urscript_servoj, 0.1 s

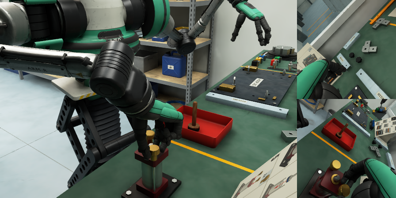R joints 94 55 -96 94 124 -68 -68, 460 -159 140, 0 0 -100, -15 99 0, 23, tips 15 28 125, 24 67 125, 6 66 125, -10 40 66, -22 39 60. L joints -15 52 61 130 74 -102 6, 315 447 258, 1 0 -100, -100 0 -1, 96, tips 15 12 123, 21 -106 124, 4 -106 125, -12 -107 122, -28 -104 102. Torso joints 321. Base. Camera 777 -443 435, -69 60 -40, 66 75 -2
servoj([1.6466, 0.9567, -1.6777, 1.6382, 2.1723, -1.1879, -1.1894]) # right
rq_move(195) # right
set_thumb([0.015, 0.028, 0.125]) # right
set_index([0.024, 0.067, 0.125]) # right
set_middle([0.006, 0.066, 0.125]) # right
set_ring([-0.010, 0.040, 0.066]) # right
set_little([-0.022, 0.039, 0.060]) # right
servoj([-0.2640, 0.9096, 1.0576, 2.2751, 1.2848, -1.7846, 0.1016]) # left
rq_move(0) # left
set_thumb([0.015, 0.012, 0.123]) # left
set_index([0.021, -0.106, 0.124]) # left
set_middle([0.004, -0.106, 0.125]) # left
set_ring([-0.012, -0.107, 0.122]) # left
set_little([-0.028, -0.104, 0.102]) # left
set_torso([0.321])
set_base([0.000, 0.000, 0.0000])

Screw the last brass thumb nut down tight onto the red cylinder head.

rq_move(214) # right
set_thumb([0.015, 0.031, 0.125]) # right
set_index([0.024, 0.063, 0.125]) # right
set_middle([0.006, 0.061, 0.125]) # right
set_little([-0.021, 0.039, 0.060]) # right
set_base([0.000, 0.000, -0.0001])
